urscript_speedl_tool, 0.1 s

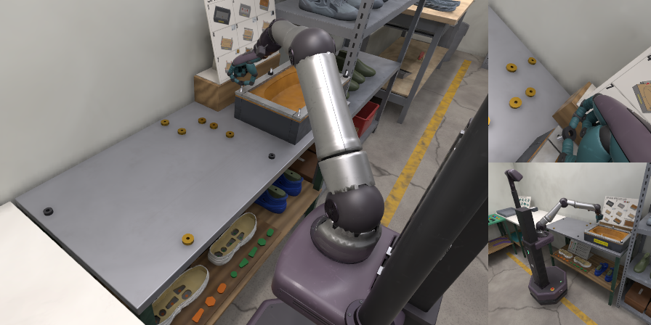R 27 553 1097, 0 100 0, -93 0 36, 8, tips 17 30 106, 18 62 108, 7 45 64, -10 42 57, -22 41 52. Base. Camera 1509, 4 64 77, 100 -7 0

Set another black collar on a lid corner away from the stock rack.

speedl(in_tool([-0.002, 0.005, 0.015, 0.00, 0.00, 0.00]), a=5)
rq_move(244)
set_thumb([0.000, 0.000, 0.000])
set_index([0.000, 0.000, 0.000])
set_middle([0.000, 0.000, 0.000])
set_ring([0.000, 0.000, 0.000])
set_little([0.000, 0.000, 0.000])
set_base([0.000, 0.000, 0.00])
